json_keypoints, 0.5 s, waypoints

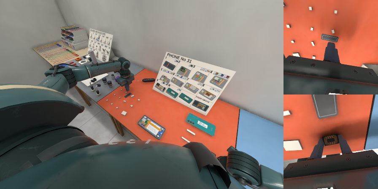R 265 -192 20, 1 0 -100, -12 -99 0, 44. L 503 376 64, 0 0 -100, 96 -29 0, 0. Base. Head 28 47. Camera 99 38 559, 60 32 -73, 47 -88 0
{"right": {"points": [263.1, -191.6, 140.2, 268.4, -160.1, 20.2, 260.6, -223.2, 20.2]}, "left": {"points": [503.1, 375.6, 184.0, 512.3, 373.0, 64.0, 493.1, 378.7, 64.1]}, "base": [0.0, 0.0, 0.000], "head": [0.494, 0.820]}

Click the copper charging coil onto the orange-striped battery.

{"right": {"points": [274.5, -146.8, 171.6, 279.9, -116.8, 51.7, 272.2, -176.8, 51.6]}, "left": {"points": [503.2, 375.8, 183.9, 512.3, 373.1, 63.8, 493.1, 378.8, 63.9]}, "base": [0.1, 0.1, 0.000]}
